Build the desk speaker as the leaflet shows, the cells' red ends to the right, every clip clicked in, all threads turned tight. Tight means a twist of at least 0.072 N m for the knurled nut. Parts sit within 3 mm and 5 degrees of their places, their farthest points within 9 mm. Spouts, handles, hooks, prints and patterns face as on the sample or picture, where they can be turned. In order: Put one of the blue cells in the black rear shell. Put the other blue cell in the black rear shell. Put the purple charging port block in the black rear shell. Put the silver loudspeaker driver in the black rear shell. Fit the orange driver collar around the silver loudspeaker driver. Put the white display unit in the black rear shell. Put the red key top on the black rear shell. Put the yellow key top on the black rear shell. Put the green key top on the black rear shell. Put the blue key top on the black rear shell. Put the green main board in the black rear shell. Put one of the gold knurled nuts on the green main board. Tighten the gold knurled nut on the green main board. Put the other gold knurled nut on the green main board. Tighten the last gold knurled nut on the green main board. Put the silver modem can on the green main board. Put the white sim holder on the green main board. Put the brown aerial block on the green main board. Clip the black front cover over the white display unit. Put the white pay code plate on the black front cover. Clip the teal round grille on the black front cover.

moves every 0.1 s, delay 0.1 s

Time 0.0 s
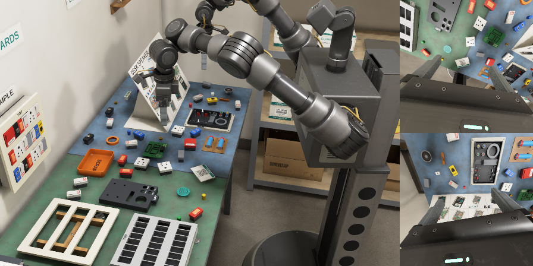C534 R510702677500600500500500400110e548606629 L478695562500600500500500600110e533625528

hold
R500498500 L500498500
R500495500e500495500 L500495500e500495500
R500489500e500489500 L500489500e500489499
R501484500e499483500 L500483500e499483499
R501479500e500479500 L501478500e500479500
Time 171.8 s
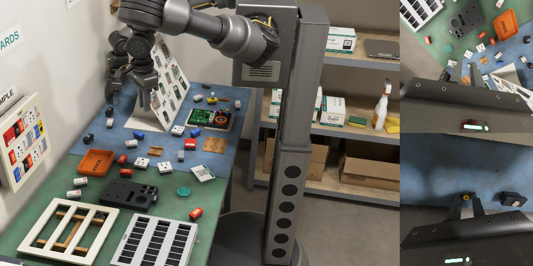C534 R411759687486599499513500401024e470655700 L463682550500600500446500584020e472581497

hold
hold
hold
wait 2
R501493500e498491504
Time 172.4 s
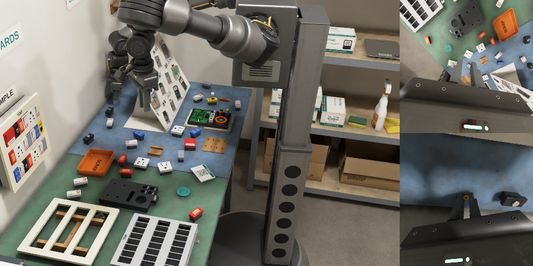C534 R411759687486599499513500401012e470655700 L463682550500600500446500584020e472581497

R501485500500499500500
R503472499501493499500
R507464496502485499500
R511463489503476498500
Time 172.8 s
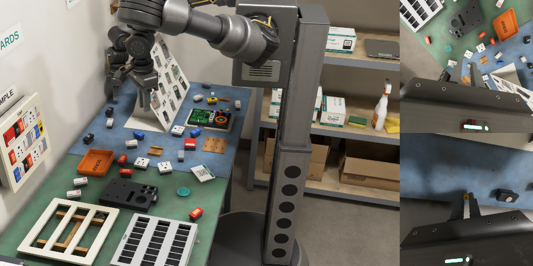C534 R412751687486599499519501402012e470650703 L463682550500600500446500584020e472581497

R515471482505469498500
R516482476505465497500
R516490473505463497500e492481489
R513493472505463497500
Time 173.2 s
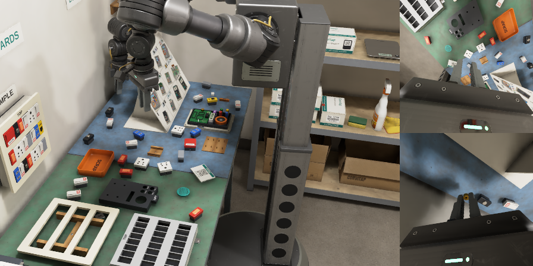C534 R417741680490599499558506419012e469639707 L463682550500600500446500584020e472581497

R510493472505463497500
R505492473504463497500
R502491473503463497500
R499490470503463497500
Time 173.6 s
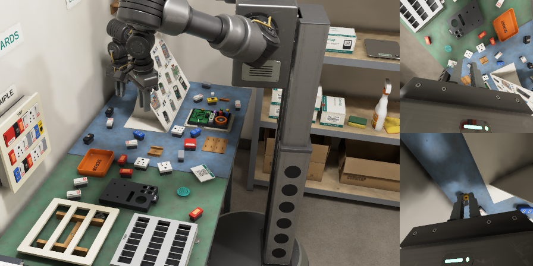C534 R421738669493600501591507458012e465633700 L463682550500600500446500584020e472581497

R497491466503463497500
R495493458503464497500
R495496452503464497500e493503452
R497498446502464497500e496508450
